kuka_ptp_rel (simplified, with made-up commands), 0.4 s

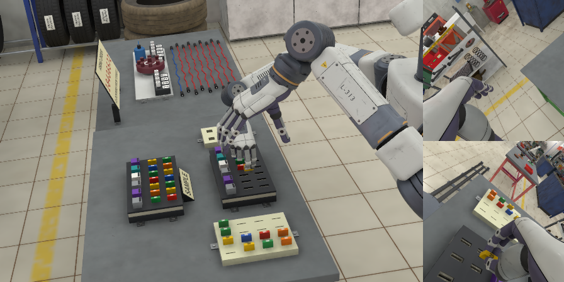R joints 83 64 -94 95 123 -66 -75, 488 -262 962, 0 2 -100, -11 99 2, 4, tips 15 37 124, 24 56 125, 7 56 125, -10 42 56, -22 42 51. L joints 129 58 -82 96 92 -100 39, 500 303 1366, 0 0 -100, -100 0 0, 96, tips 15 12 123, 21 -106 124, 4 -106 125, -13 -107 122, -28 -104 102. Torso joints 735. Base. Camera 563 1287 1922, 2 -87 -49, -100 2 -8

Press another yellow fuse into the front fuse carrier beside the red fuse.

R: PTP_REL {A1 -2.28, A2 -0.19, A3 -0.81, A4 -6.62, A5 1.76, A6 -1.24, A7 -7.40}
R: GRIP(0.0)
L: PTP_REL {A1 0.05, A2 0.04, A3 0.02, A4 0.00, A5 0.03, A6 -0.04, A7 -0.02}
